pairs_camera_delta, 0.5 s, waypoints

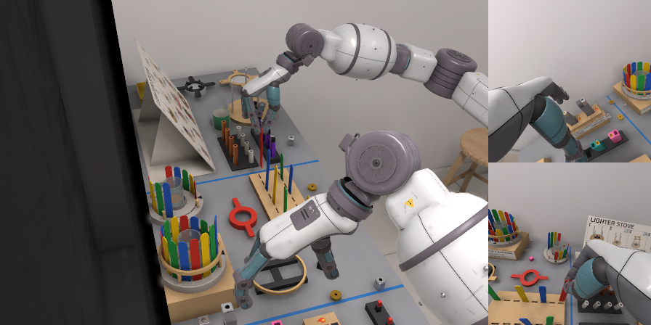R 43 -94 1427, 1 96 29, -100 1 -1, 0, tips 21 47 153, 25 64 155, 9 54 89. L 68 182 823, 1 79 61, 96 -17 21, 119, tips 22 14 152, 30 -130 154, 6 -130 154. Base. Camera 975, -1 -79 -61

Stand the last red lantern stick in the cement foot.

R: position x=-22 y=-65 z=-74 rotation rx=+0.6 ry=+14.4 rz=+10.7 grip=+1 thumb thumb_x=+1 thumb_y=+11 thumb_z=-4 index index_x=+2 index_y=-11 index_z=-4 middle middle_x=+0 middle_y=+0 middle_z=-7 | L: position x=+0 y=+0 z=+0 | base forward=+0 left=+0 turn_left=+0.0
